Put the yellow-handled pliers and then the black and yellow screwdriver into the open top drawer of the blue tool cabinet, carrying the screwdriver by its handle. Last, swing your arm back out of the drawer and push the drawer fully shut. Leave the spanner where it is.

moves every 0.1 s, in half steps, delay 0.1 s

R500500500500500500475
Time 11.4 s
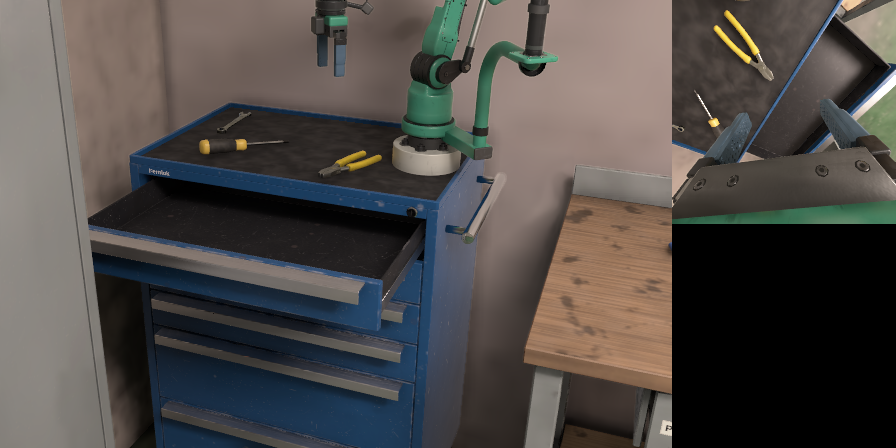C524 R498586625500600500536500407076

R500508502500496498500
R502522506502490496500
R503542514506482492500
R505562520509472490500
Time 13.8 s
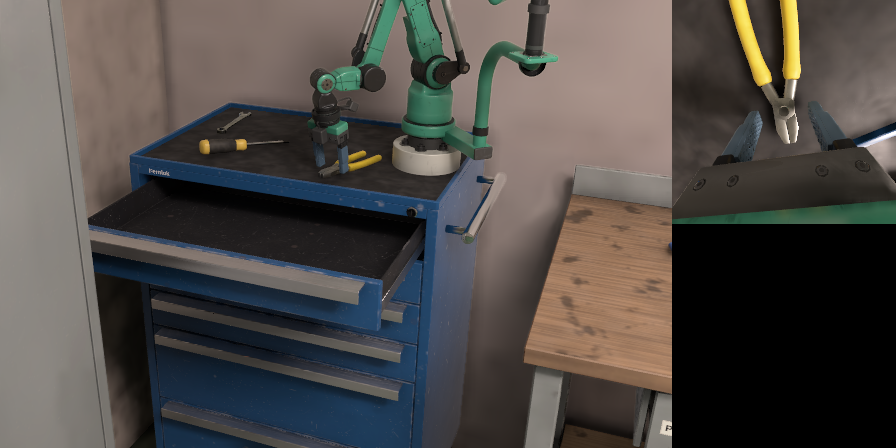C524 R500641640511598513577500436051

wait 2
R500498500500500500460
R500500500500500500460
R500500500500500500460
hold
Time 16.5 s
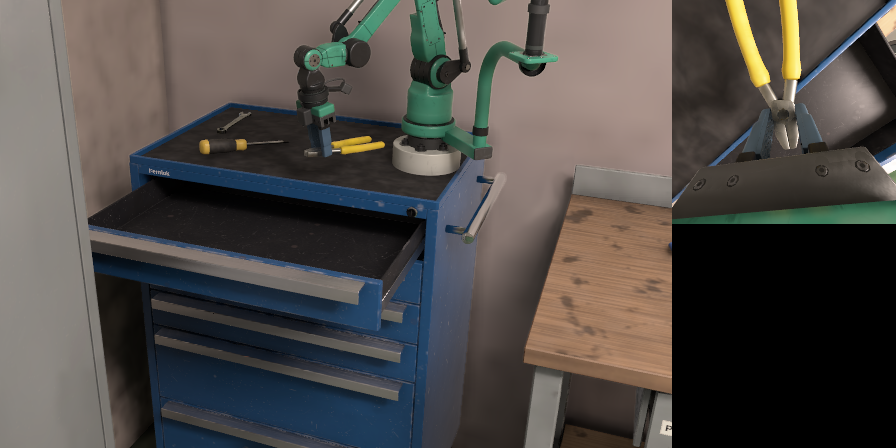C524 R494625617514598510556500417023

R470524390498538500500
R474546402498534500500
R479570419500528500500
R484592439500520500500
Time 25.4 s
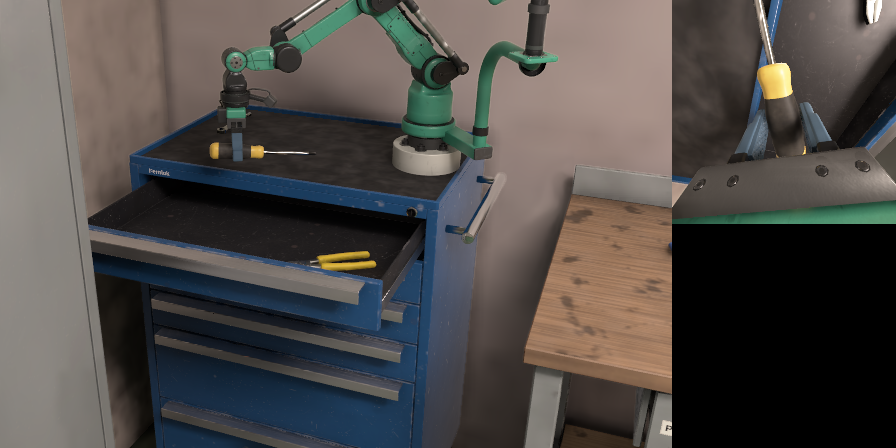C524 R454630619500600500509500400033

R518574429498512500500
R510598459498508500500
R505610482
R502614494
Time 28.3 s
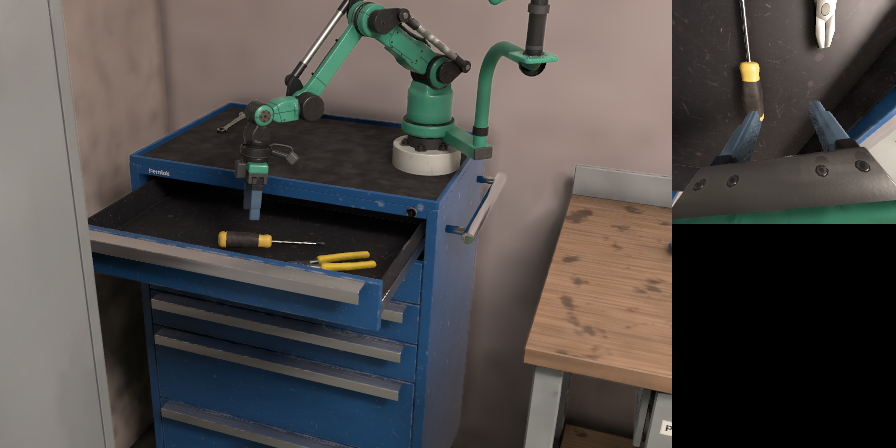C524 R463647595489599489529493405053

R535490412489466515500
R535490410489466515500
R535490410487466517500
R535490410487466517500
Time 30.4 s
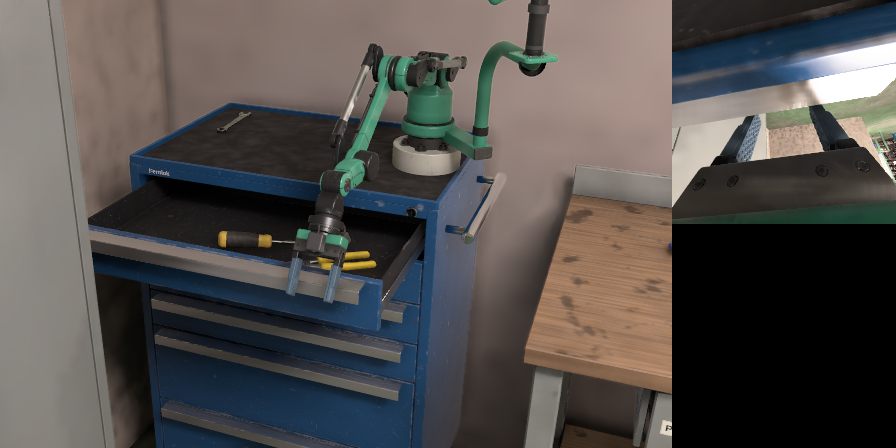C524 R490654530479581445593500464053

R507500516506500498500
R510500527510500497500
R514502535512500495500
R517502549518500493500
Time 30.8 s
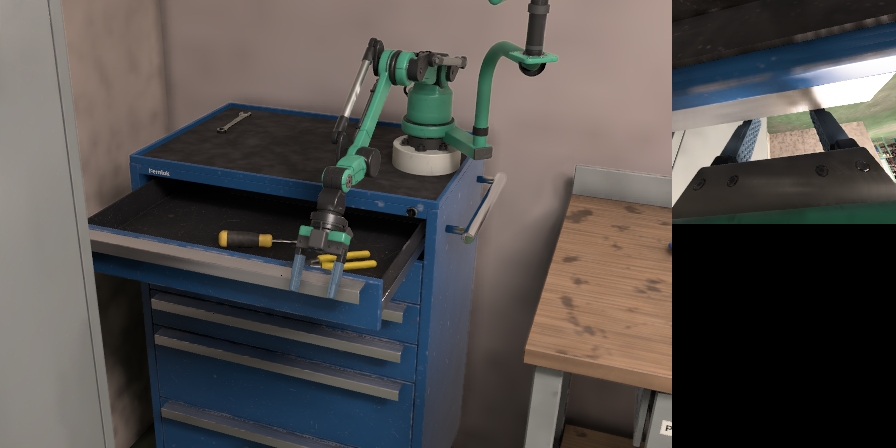C524 R492654534481585450593500464053

R524502564525500491500
R528504572527500490500
R531504578529500488500
R531502580531500488500
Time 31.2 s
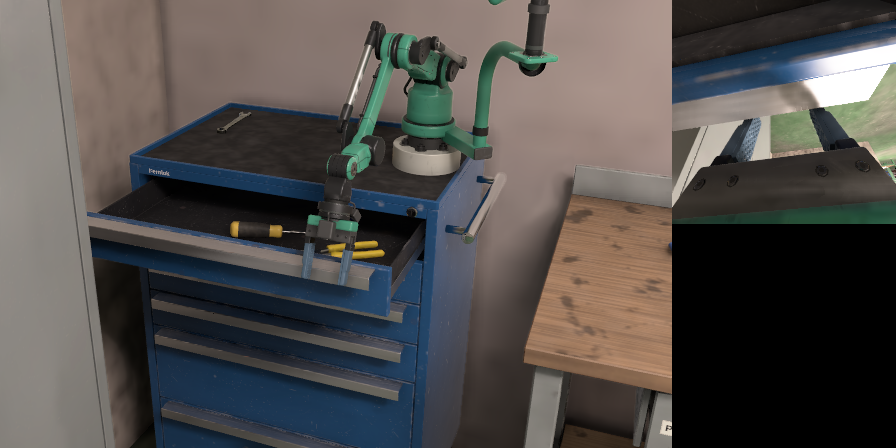C524 R498655549487594467593500464053

R531502580531500488500
R531502580531500488500
R531504582531500488500
R531504580531500488500
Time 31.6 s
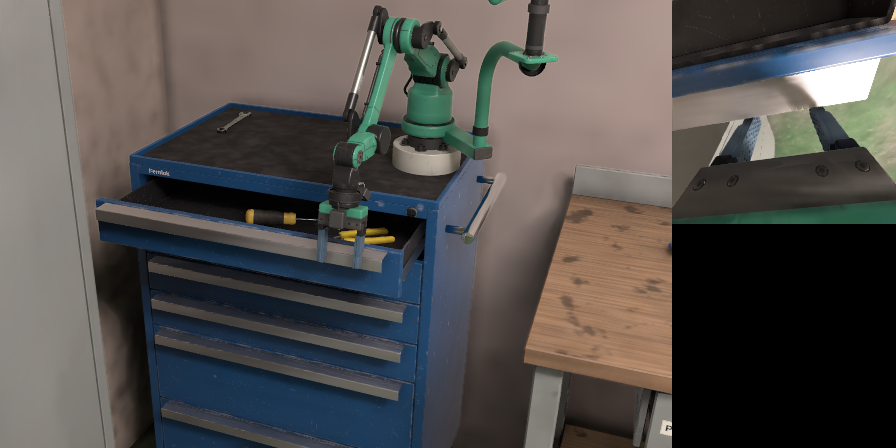C524 R504655565495599488593500464053

R531504580531500488500
R531502580531500488500
R531502578529500488500
R528502572527500490500
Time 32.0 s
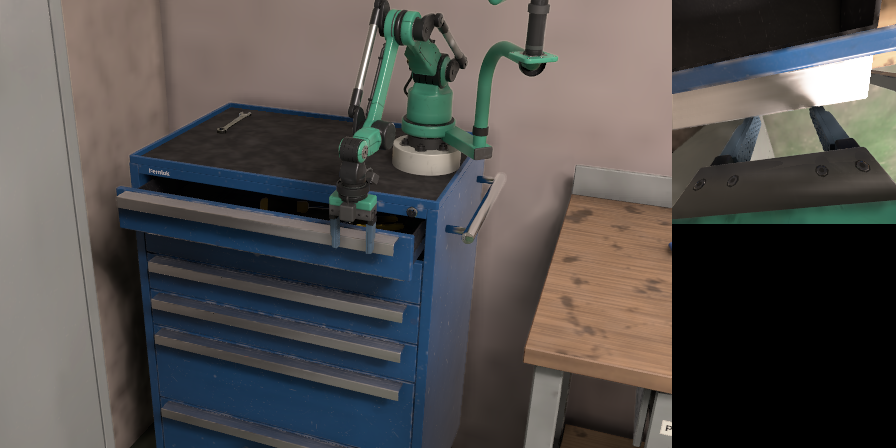C524 R510656580503600508593500464053

R526502566527500490500
R521502551521500491500
R516502539512500495500
R510500529506500498500
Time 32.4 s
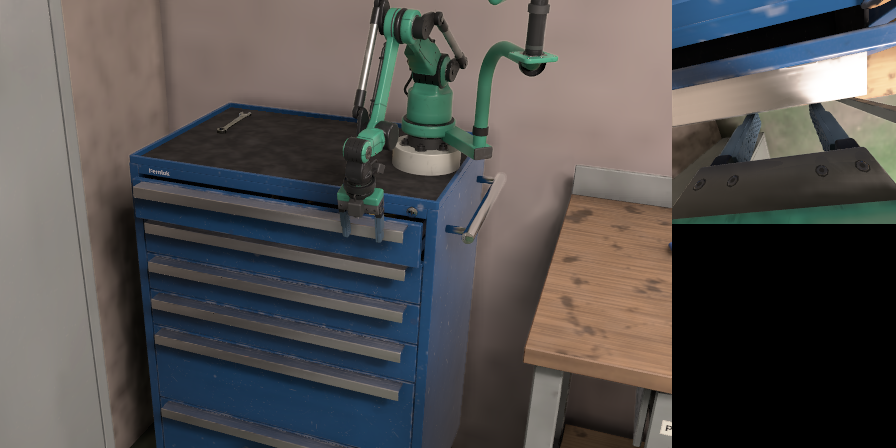C524 R515656593509597524593500464053

R509500523
R509500521
R507500518
R505500512
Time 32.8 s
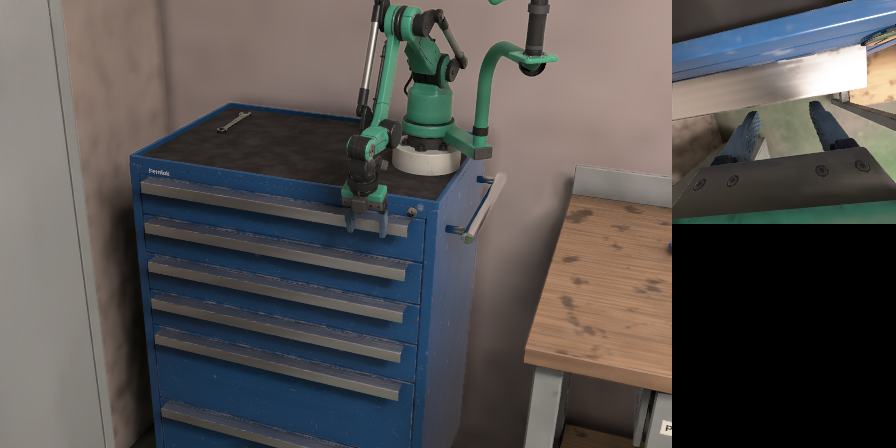C524 R517656598510596525593500464053

hold
hold
hold
hold
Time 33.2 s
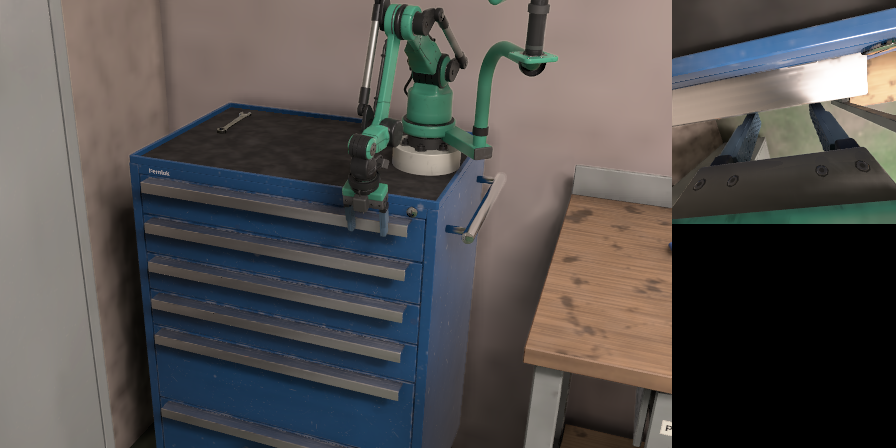C524 R517656599510596525593500464053

R497498490502500498523
R491494475
R485476457
R481458449
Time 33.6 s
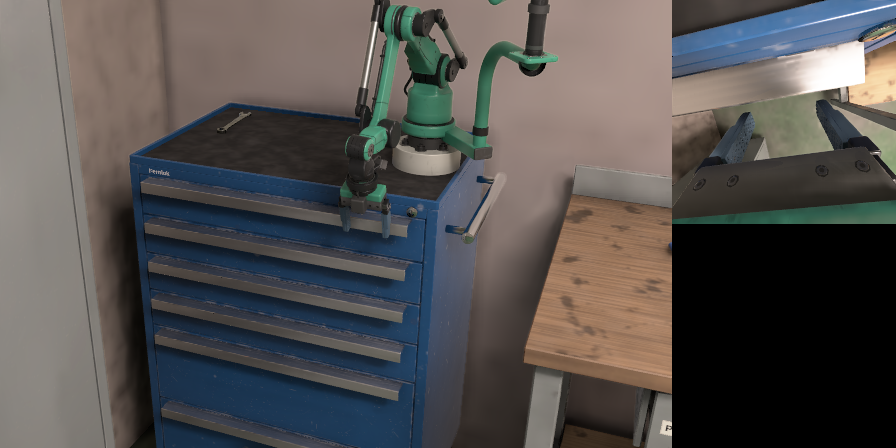C524 R516655595510596526593500464075

R483440457
R488430469
R493440482
R495458488
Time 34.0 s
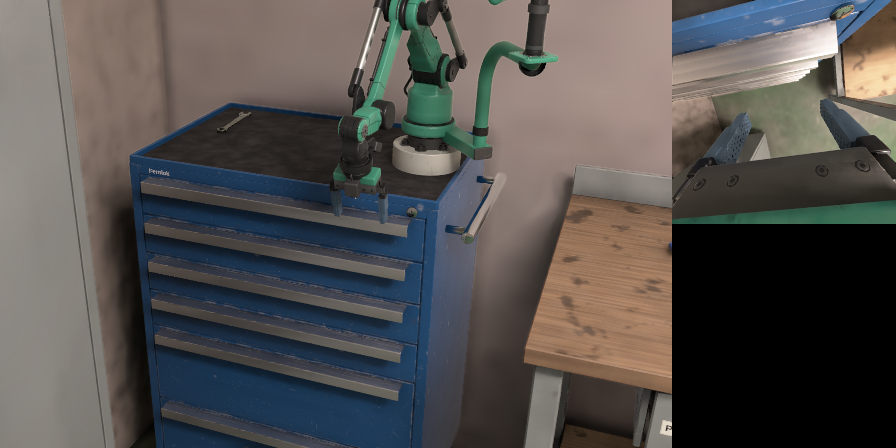C524 R513642587510596526593500464076

R496480494
hold
hold
hold
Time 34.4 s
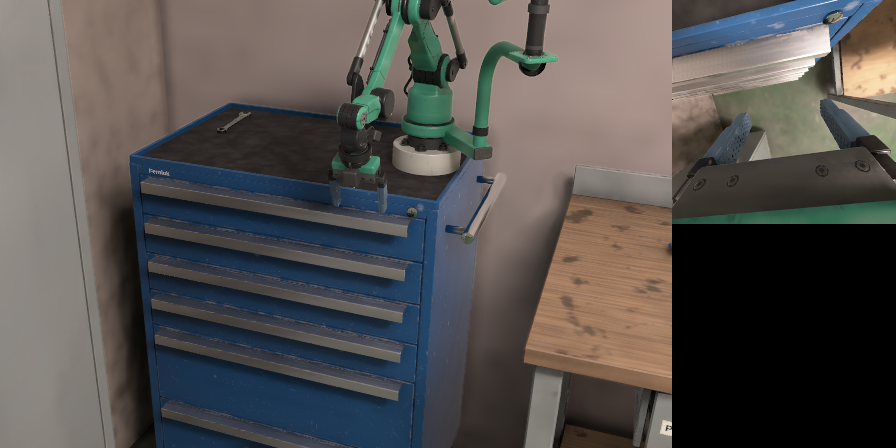C524 R512639586510596526593500464076

hold
hold
hold
hold
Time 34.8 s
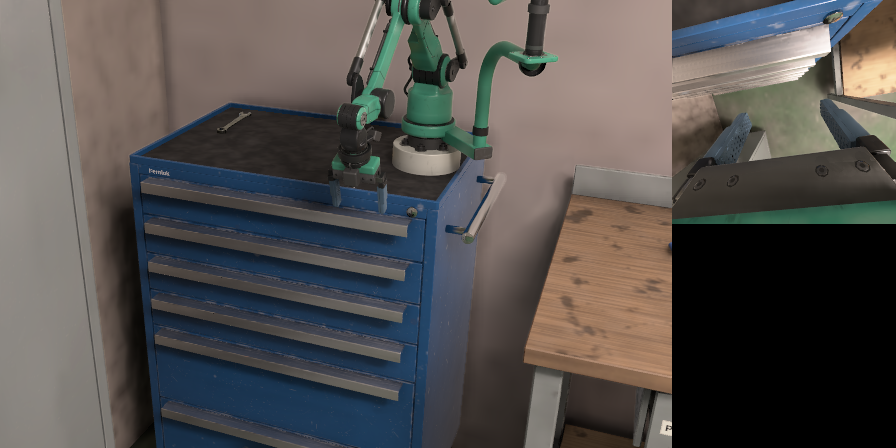C524 R512639586510596526593500464076

hold
hold
hold
hold
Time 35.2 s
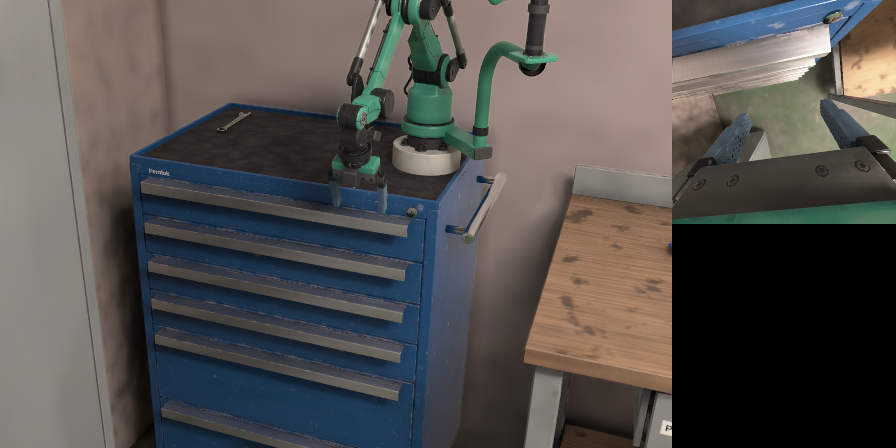C524 R512639586510596526593500464076

done
